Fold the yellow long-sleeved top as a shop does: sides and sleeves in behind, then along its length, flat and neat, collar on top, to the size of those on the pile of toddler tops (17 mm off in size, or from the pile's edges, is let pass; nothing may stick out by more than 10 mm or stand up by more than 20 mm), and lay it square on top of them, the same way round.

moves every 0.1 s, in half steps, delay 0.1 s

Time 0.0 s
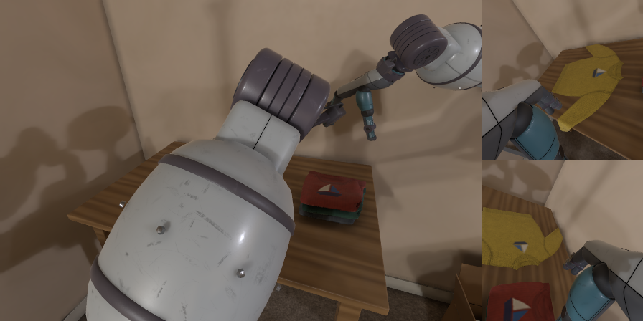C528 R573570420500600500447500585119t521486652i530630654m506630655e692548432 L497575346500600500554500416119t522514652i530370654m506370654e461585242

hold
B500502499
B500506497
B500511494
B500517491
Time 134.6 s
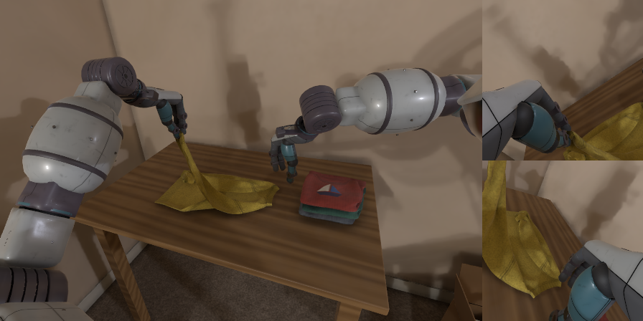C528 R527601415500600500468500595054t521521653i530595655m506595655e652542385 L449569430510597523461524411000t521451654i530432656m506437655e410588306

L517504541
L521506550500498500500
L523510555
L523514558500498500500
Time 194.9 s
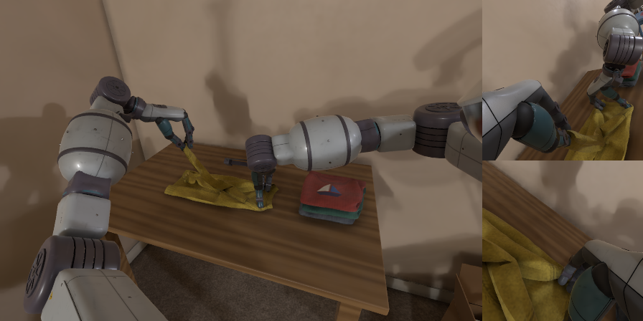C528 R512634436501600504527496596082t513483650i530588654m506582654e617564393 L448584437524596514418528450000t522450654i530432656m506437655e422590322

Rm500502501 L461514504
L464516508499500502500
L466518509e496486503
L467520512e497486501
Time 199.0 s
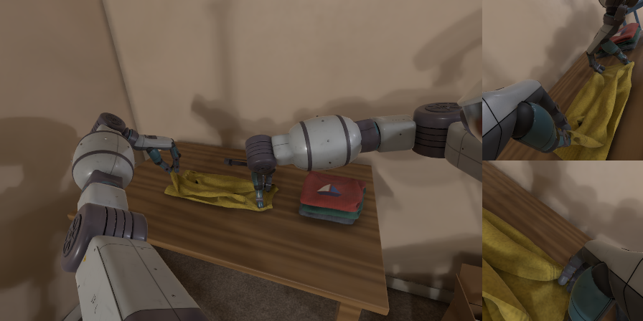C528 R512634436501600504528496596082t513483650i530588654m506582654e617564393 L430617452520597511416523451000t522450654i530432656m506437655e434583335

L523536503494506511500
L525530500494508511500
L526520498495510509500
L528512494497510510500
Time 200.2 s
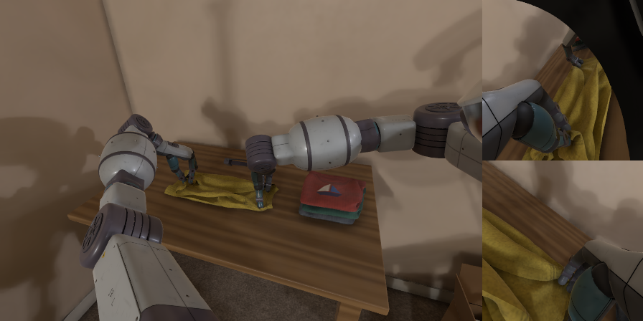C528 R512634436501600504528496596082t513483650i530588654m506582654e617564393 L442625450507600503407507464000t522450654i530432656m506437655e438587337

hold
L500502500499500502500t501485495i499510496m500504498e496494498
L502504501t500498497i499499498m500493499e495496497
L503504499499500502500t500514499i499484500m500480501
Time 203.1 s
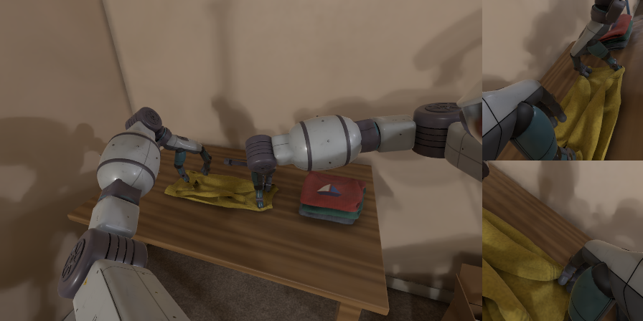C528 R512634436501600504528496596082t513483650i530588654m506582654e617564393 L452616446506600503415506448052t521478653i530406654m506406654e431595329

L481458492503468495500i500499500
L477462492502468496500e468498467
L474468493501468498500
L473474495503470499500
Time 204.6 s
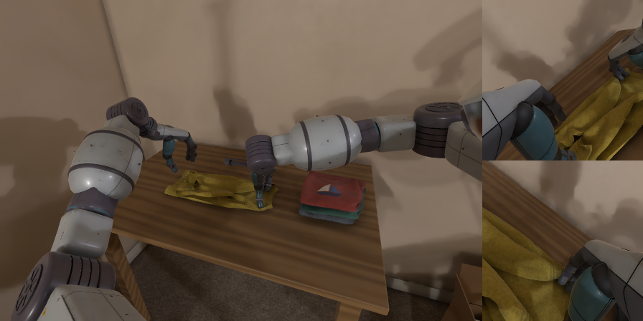C528 R512634436501600504528496596082t513483650i530588654m506582654e617564393 L443604443506599508441510420055t521480653i530405654m506405654e421596317

hold
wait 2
R501496503
R504488505498500499500
R506476506498498499500
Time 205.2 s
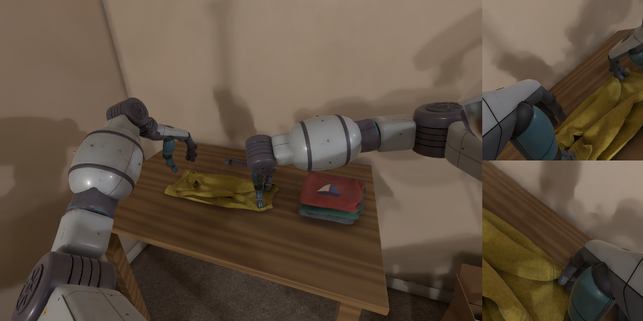C528 R512633436501600504527496596083t513483650i530588654m506583654e617563393 L443604443506599508441510420055t521480653i530405654m506405654e421596317

R506462506498496499500
R504450505500494500500e516470500
R503446504500492500500e512466499
R500446504497488501500e514470499
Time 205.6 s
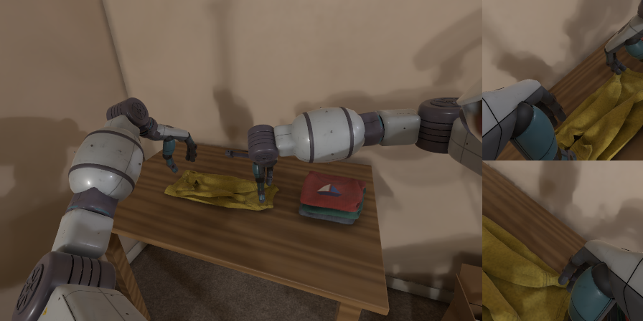C528 R513624438501600503524497597083t513483650i530588654m506584655e620558393 L443604443506599508441510420055t521480653i530405654m506405654e421596317

R498456504497486501500
R499478502
hold
hold
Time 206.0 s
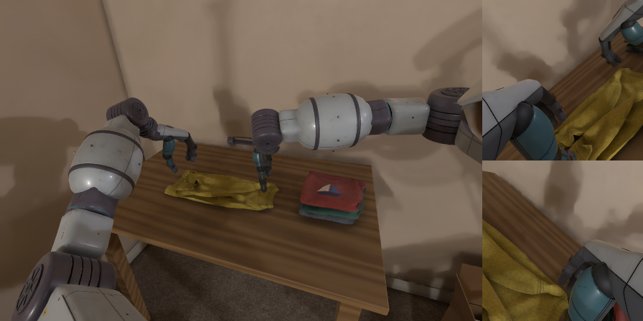C528 R513617438501600502517498598083t513483650i530588654m506584655e622555393 L443604443506599508441510420055t521480653i530405654m506405654e421596317

hold
B502496504
B505490510
B507484517
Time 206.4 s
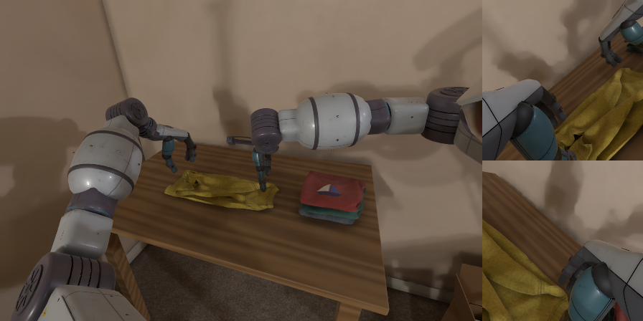C528 R511617438501600502516498599083t513483650i530588654m506584655e621555395 L442604443506599508442510419055t521480653i530404654m506405654e421596316

B510478523
B513473528
B515470531
B516467534
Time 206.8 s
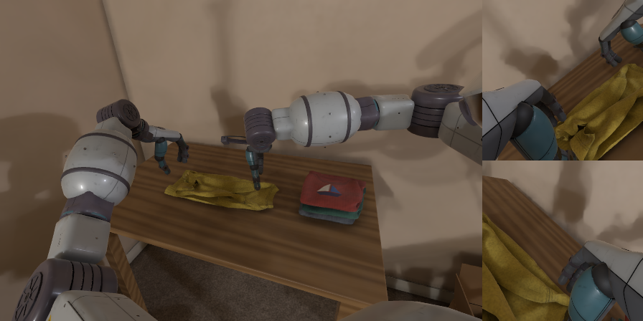C528 R504617442500600502508498600083t513483650i530588654m506584655e617555407 L435604441505599509449510415055t521480653i530404654m506405654e424596313

B516466536
B516465537
B516466536
B516468534
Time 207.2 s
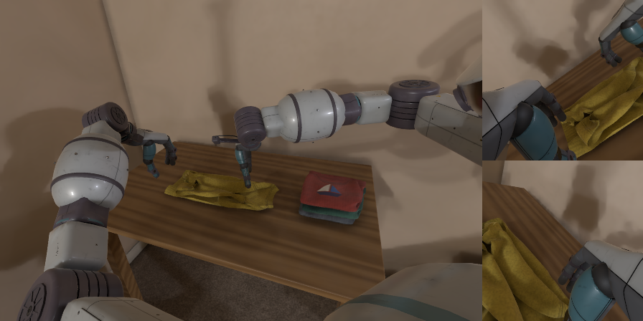C528 R494617445500600502497498600083t513483650i530588654m506584655e610555423 L425604436505599509459510410055t521480653i530404654m506405654e428596308

B515470531
B513474527
B510479522
B507484517
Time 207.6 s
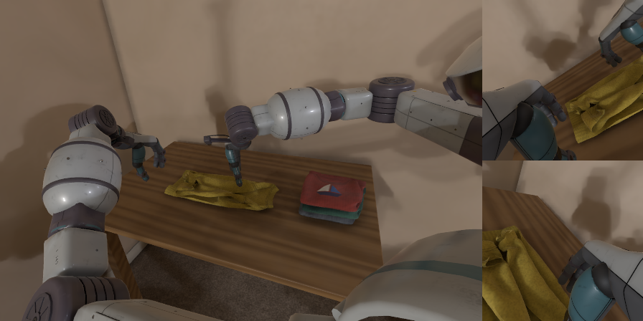C528 R486617448500600502489498599083t513483650i530588654m506584655e603555435 L418604433504599509466510406055t521480653i530404654m506405654e432596305

B504490511
hold
hold
hold
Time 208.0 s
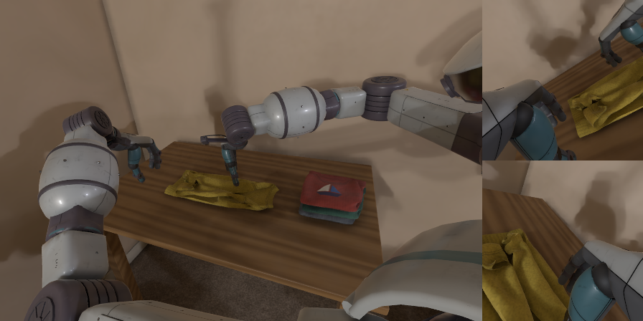C528 R484617448500600502487498599083t513483650i530588654m506584655e602555437 L416604432504599509468510406055t521480653i530404654m506405654e433596304

hold
hold
hold
R499498502500498500500t508512504i500506501m500510500 L500500500500498500500t500498500i500501500
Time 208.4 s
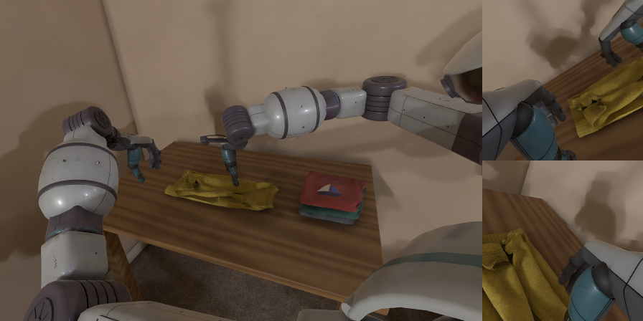C528 R484617448500600502487498599083t513483650i530588654m506584655e602555437 L416604432504599509468510406055t521480653i530404654m506405654e433596304

R495496504500494500500t508515504 L500500500500494500500t500495500i500503500m500501500
R491496509499490502500t507517503i500504500 L501500503498490499500t500499500i500501500m501500500
R489494512498486504500t502513501m500503500 L503502504498486499500t500496500i500502500m500502500
R486494518498480504500t501510500 L503504506498480499500t500501500i500499500m500501500
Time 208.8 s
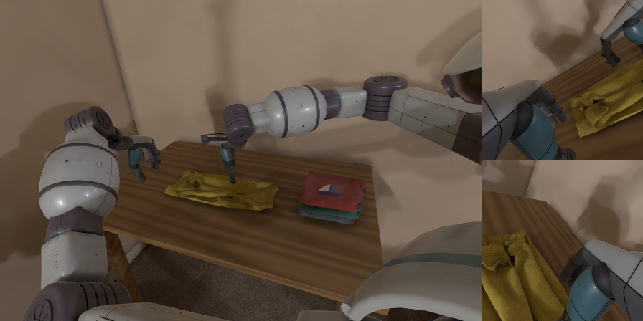C528 R482616449499600501480498598072t521501654i530594655m506594655e603555438 L416604432503600509475510404051t521477653i530406654m506405654e432596304

R482492520498474504500t500510500 L503506506499476497500
R477494522497472505500t500510500 L507506508497472496500i500499500
R474494523497470505500t500510500e517500502 L507508508497470496500
R472496523497468505500t500511500e512500502 L509510509497468496500
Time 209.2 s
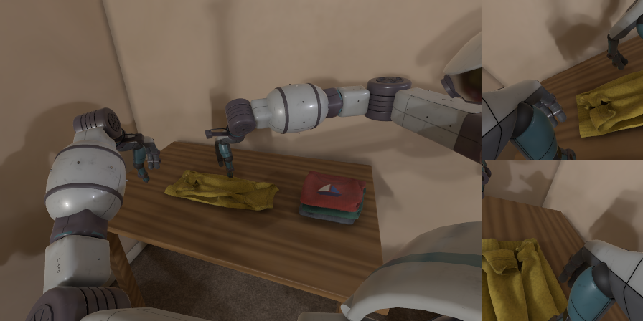C528 R477615453497600499460500592060t521513654i530594655m506594655e606555438 L418606434504600508495508400052t521478653i530406654m506406654e433598303

R471494525497468505500t500502500i500498500m500499500e511504501 L509510509497468496500
R470498522496470507500t500508499i500494499m500497499e506510501 L510512512499470497500
R468498522496470507500t500502500i500501500m500501500 L511510513499470497500
R469502520497468505500t500503500m500501500 L512516511497470496500
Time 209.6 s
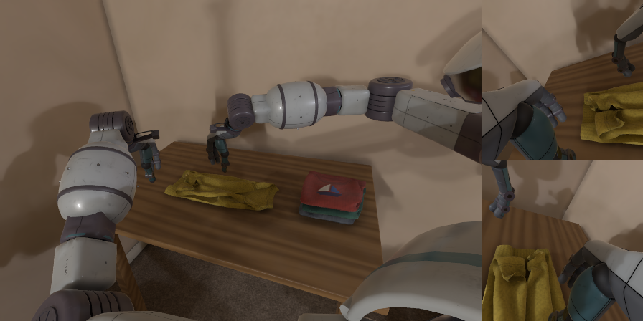C528 R472614458494600496443500582051t521520653i530590654m506592654e606556438 L419608436505600508516507401052t521478653i530406654m506406654e433600302

R466500521497468505500 L511514513498470495500
R463500519495470504500 L511516513500468496500
R462502516495470504500 L511516513499468497500
R462506516497468505500 L513518514500470496500
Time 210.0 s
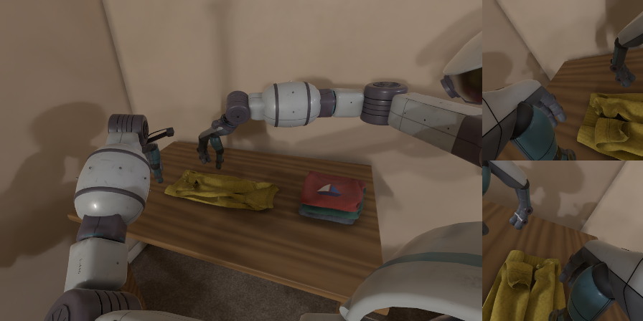C528 R463614462493599491423501564053t522521654i530594655m506594654e602560437 L422611439507599508542505409052t521478653i530406654m506406654e436603305

R461510518497468505500e465516493 L517518516500470496500
R459516517495470504500 L518524517500470496500
R459518517495470504500 L518526517500470496500
R458522519496470503500 L520530518500470496500e516514520
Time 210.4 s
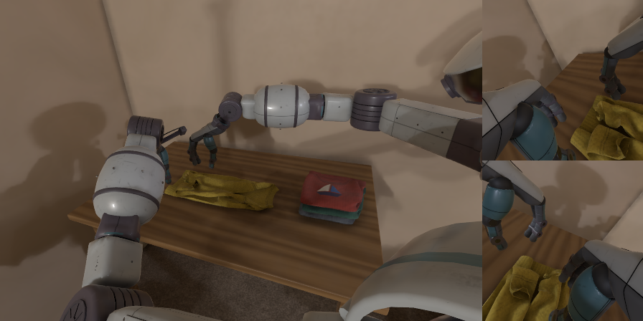C528 R454617465493599486410500544053t522521654i530594655m506594654e593565435 L426616443509599510561503421052t521478653i530406654m506406654e439607309

R456522519497470501500 L522528518501470494500e518512521
R458524516497472501500 L522526518501470494500
R460522515498474504500 L521526516502474496500
R470522514499478502500 L518522512501480498500
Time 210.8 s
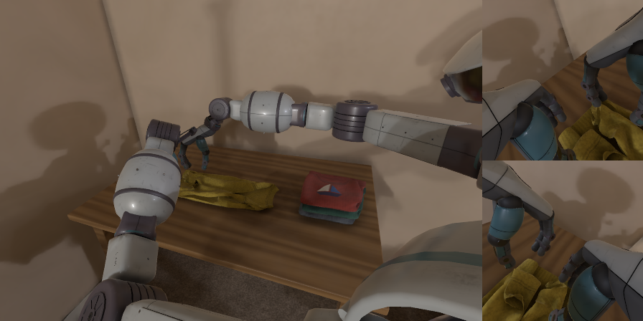C528 R445622469496598482403500524053t522521654i530594655m506594654e577570429 L430622446511598514577501436052t521478653i530406654m506406654e444610313

R476516512499484502500 L515518510501484498500
R483510507500490500500 L510512507501488498500
R489508503500492500500 L506508506501492498500
R495504502
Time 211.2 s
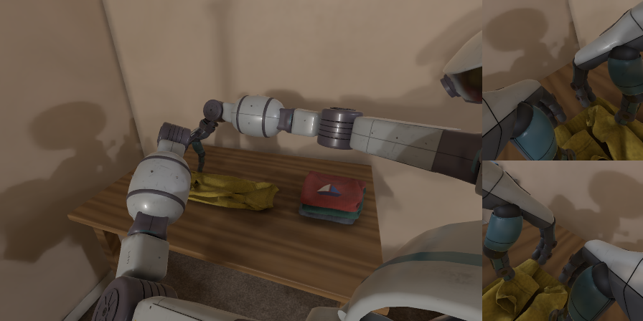C528 R441625470497598481401500514053t522521654i530594655m506594654e566572423 L433625448511598516583500444052t521478653i530406654m506406654e446612316

L502502501
hold
L500500500
hold
hold
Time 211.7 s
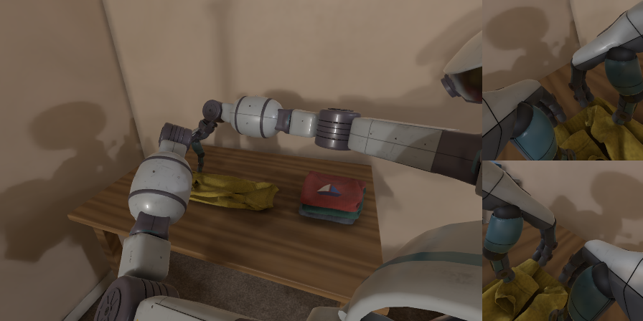C528 R441625470497598481401500514053t522521654i530594655m506594654e566572423 L433625449511598516583500444052t521478653i530406654m506406654e447612316

L498500499
L499498497
hold
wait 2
R500504500 L499506502
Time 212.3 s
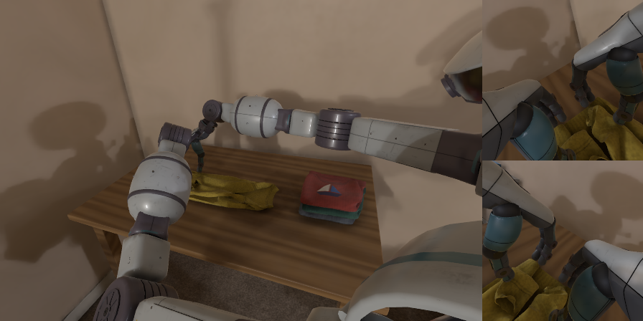C528 R441625470497598481401500514053t522521654i530594655m506594654e566572423 L433625448511598516583500444052t521478653i530406654m506406654e446612316

R500510500 L499510502
R498516499 L499516502501500503500
R497520501 L499520502
R497520501 L500522500
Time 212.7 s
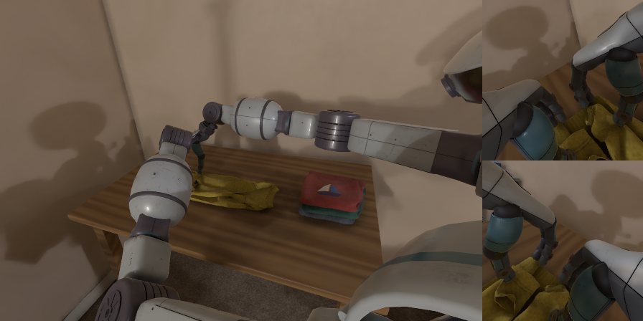C528 R441628470497598481401500514053t522521654i530594655m506594654e565573422 L433628449510598516583501444052t521478653i530406654m506406654e447614315

R498520499 L500522500
R498516499 L499518502502500501500
R500512500 L499514502
R500506500
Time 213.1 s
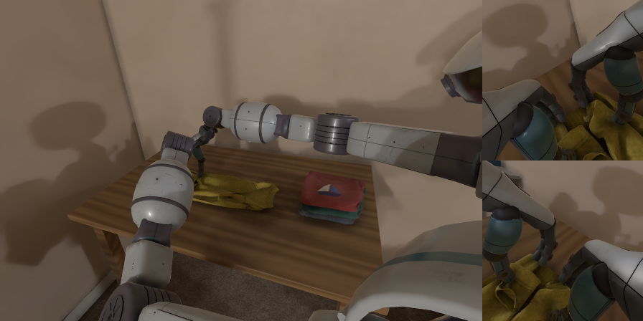C528 R441631470497598481401500514053t522521654i530594655m506594654e564575421 L433632449509598517583502444052t521478653i530406654m506406654e448616314

R500504500
hold
Rt500501499
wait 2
Rm500501500
R498504499
Rt499500500 Lm500499501
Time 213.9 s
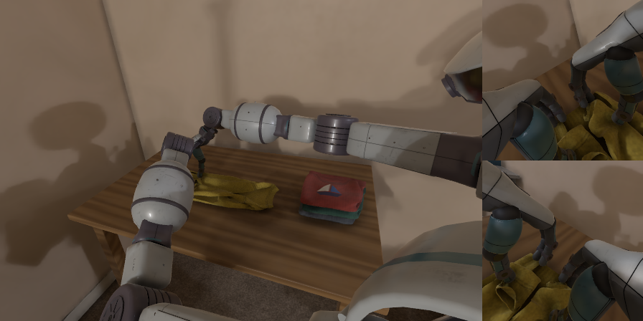C528 R441632470497598481401500514052t522522653i530594655m506594654e564575421 L433632449509598517583502444052t521478653i530406654m506406654e448616314

Lt501501501
hold
R500502500
Rt500501501
L500504500
R500506500 L500506500
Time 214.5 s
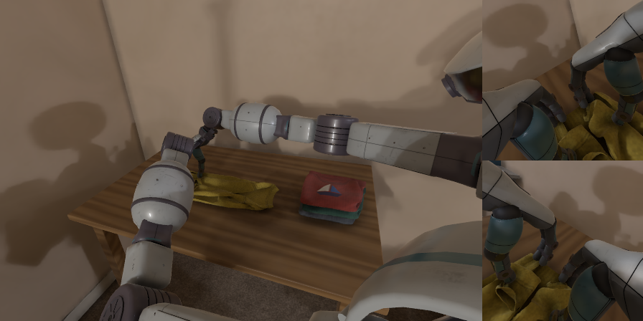C528 R441632470497598481401500514052t521522654i530594655m506594654e564575421 L433632449509598517583502444052t522478654i530406654m506406655e448616314

hold
R498506499 L499506502t500500499m500500499
R498508499 L499508502
hold
R500508500 Lt499501500
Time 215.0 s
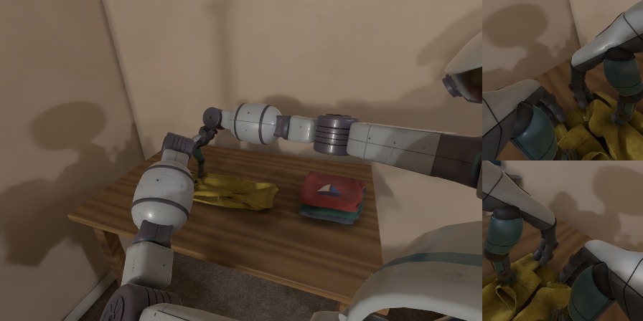C528 R441632470497598481401500514052t521522654i530594655m506594654e564576421 L433632449509598517583502444052t522478653i530406654m506406654e448616314

hold
Rt500500499
Rm500500501 Lm499499501
hold
Rt501500500
Rt500503500i500497500m500497500 L502508501t500497500i500503500m500503500
R503510499t500504500i500495500m500495500 L503508499t500496500i500505500m501505500
R505510498t500504500m500495500 L504508497t500496500
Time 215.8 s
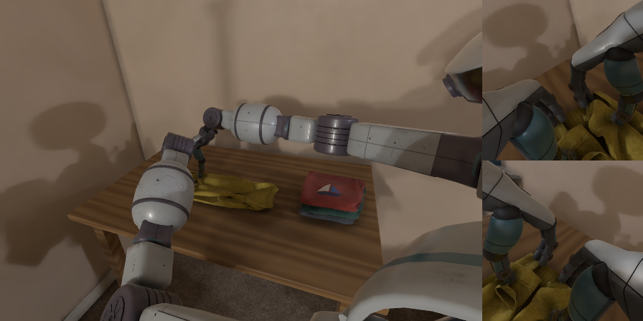C528 R441632470497598481401499514050t521523653i530593655m506593654e565576422 L433632449509598517583502444050t521477653i530407654m505407654e448616314

R507510499t500504500i500495500m500495500 L505510498t500496500i500505500m500505500
R507510499i500495500m500495500 L505510498i500505500m500505500
R508510502t501503500i500495500 L505510498t500497500m500505500
R508510502t501503500i500495500m500496500 L505510498t500497500i500505500m500505500
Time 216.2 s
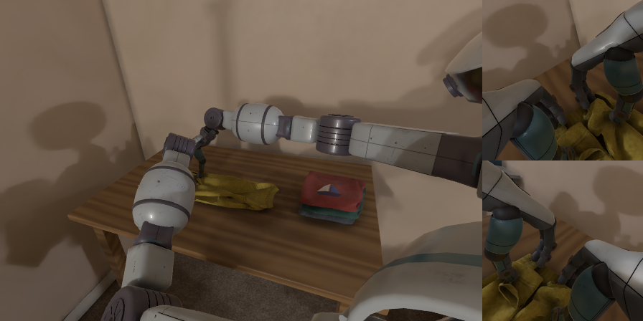C528 R442632470497598481401499514039t521527653i530586655m506587654e567576423 L434632448509598517583502444039t521473653i530414654m506413654e448617313

R506510501t500503501i500495500m500496501 L505510498t500497500i500505500m500505500
R507510499i500495500m500496501 L506510497m500505500
R507510499t500503501i500495500m500496501 L506510497t500498501i500505500m500505500
R508510502t500504500i500495500m500495500 L505510498t500498501i500505500m500505500
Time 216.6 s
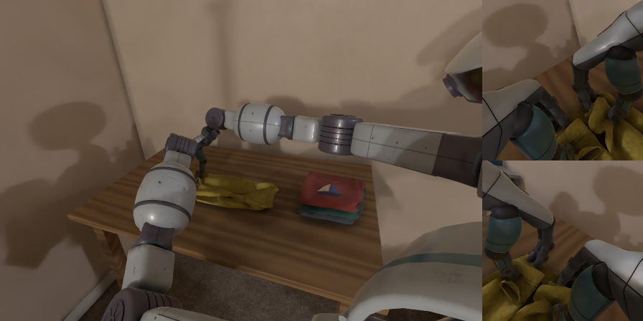C528 R443632469497598481401499514030t521532653i530581655m506583655e569577424 L435632447509598517583502444029t522468652i530419654m506418654e448617313

R508510502t500504500i500494500m500495500 L505510498t500498501i500505500m500505500
R508512502t500504500i500494500m500495500 L505512498t500497500i500505500m500505500
R508510502t500504500i500494500m500495500 L508512498t500497500i500505500m500505500
R506510501t500504500i500494499m500495500 L508510498t499497500i500505500m500505500
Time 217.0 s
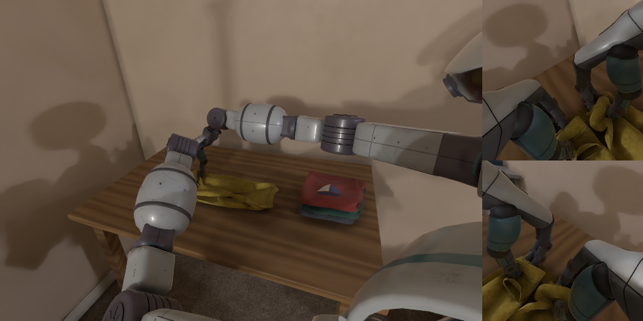C528 R445632469497598481401499514018t521537653i530575655m506577654e571577425 L436632446509598517583502444018t522463653i530425655m506424654e448618312

R507512499t500504500i500493499m500495500 L505510498t499498501i500505500m500505500
R509510500t500504500i500493499m500495500 L505512498t499498501i500506500m500505500
R508510502t500504500m500495500 L508512498t500497501i500506500m500506500
R507512504t500505500i500498499m500495500 Lt499496500i500507499m500506499
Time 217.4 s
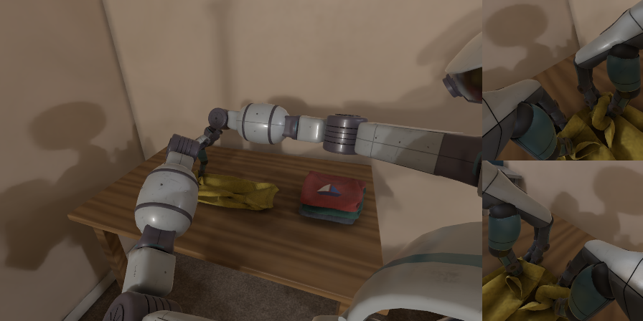C528 R446632469497598481401499514011t522540653i530571655m506573655e573577426 L437632446509598517583502444010t522459653i530430655m506428655e448618312

R505512503t500501500m500494500 L503512499t499495500i500508499m500506499
Rt500507498i500493498m500497499 Lt499494500i500508499m500507499
Rt501517495i499486496m500495497 L502512501t499499500i500503499
R501512503t502526491i499480493m500492495 Lt499494499i500507498m500503499
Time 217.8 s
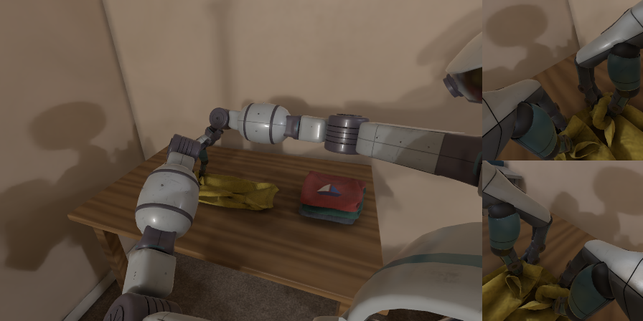C528 R447632469497598481401499514008t522541654i530570655m506570655e574578426 L438632445509598517583502444004t522457654i530434656m506432656e448619312

Rt502527490i499480492 Lt500487496i499510496m500505497
Rm500492496 Lt501481495i499513496m500506497
Lt501480494i499515495
hold
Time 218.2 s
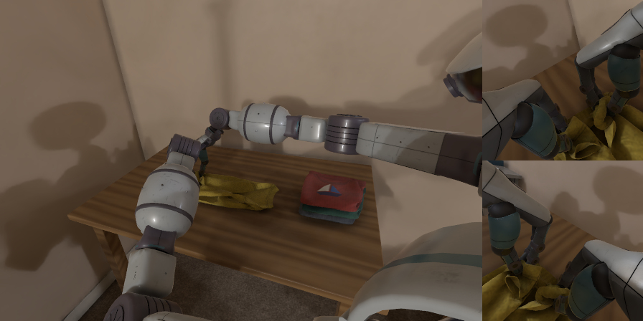C528 R447632469497598481401500514005t522543653i530568655m506569654e574578426 L438632445509598517583502444002t522456654i530434656m505434655e448619312

Rt502526490 Lm501506497
Rm501492497
Lm501506497
hold
R501508503 L502510501
R501504503 L502506501
R502498501 L504500502
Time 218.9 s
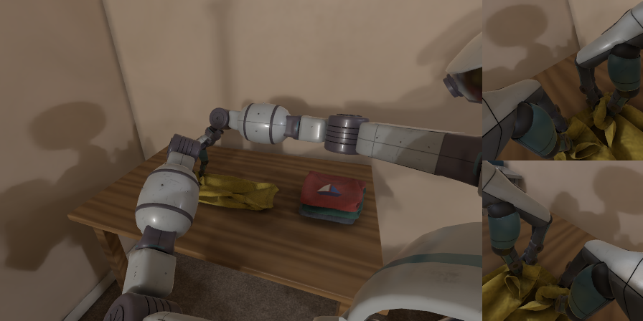C528 R447632469497598481401500514005t522543653i530568655m506569654e574578426 L438632445509598517583502444002t522457654i531436655m506434655e448618312

R504486500 L504488500498500499500
R507474499 L507476499
R510462498501500498500i499481492 L510462498498500499500
R512456495 L514458496
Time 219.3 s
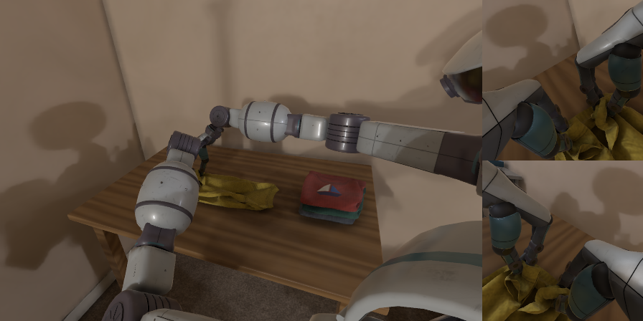C528 R448628469497598481401500514004t522544653i530568655m506569654e576575428 L439628445510598516583501444001t522457655i531436655m506435655e448617313

R514454494 L517454493
R520456492m500492496 L520456492
R523456492e534478516 L523456492498500499500
R525458491e534478516 L525460491
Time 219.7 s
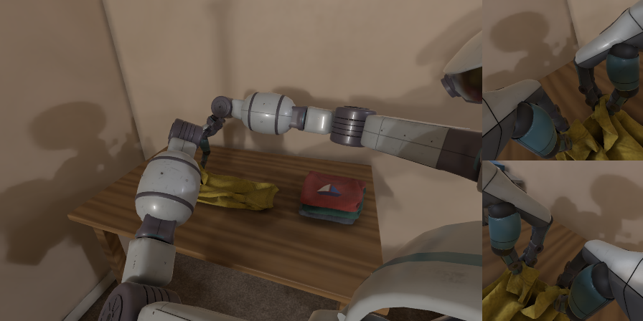C528 R452619467498598482401501514004t522544653i532567655m506569654e583571431 L443619444510598516583501444001t522457655i531436655m506435654e447614316

R526462489e535482514 L528462490
R529466488 L530466491e496486507
R533470488 L531470489
R534472487 L534472487
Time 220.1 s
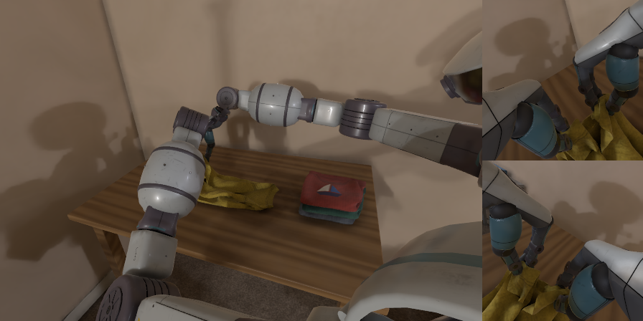C528 R458611465498598482401500514004t522544653i532567655m506569654e591568434 L449611442510598515583500444001t522457655i531436655m506435654e447611317

R537476486 L537476486
R534478487 L536480488
R532484487 L533484488
R525490491 L525488491
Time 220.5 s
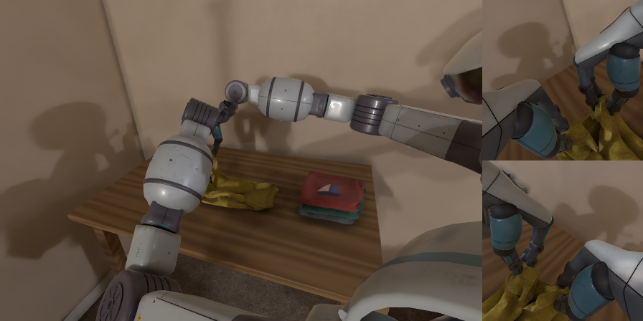C528 R465605462498598482401500514004t522544653i532567655m505569654e600567437 L456606439510598516583500444001t522457655i531436655m506435654e448612319

R517494493 L517494493
R511496497 L511498497
hold
hold
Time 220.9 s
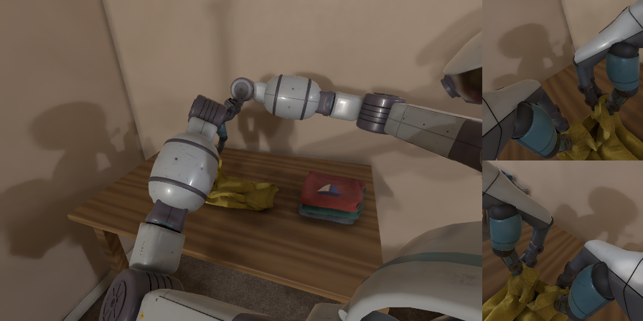C528 R469604461498598482401500514004t522544653i532567655m506569654e603566437 L460604437510598515583500444001t522457655i531436655m506435654e448612319

hold
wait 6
R505498498 L504496497
R511496497 L509494496
R517494493499500502500 L517492493
